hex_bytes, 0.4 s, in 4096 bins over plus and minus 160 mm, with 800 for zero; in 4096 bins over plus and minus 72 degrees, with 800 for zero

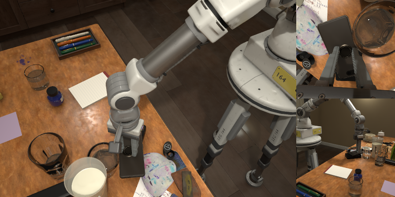R -45 647 322, 0 100 -4, -95 1 30, 28. Camera 695, 1 79 61, 100 -2 0

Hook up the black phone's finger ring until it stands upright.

7D680C7A18AD98B800FFF
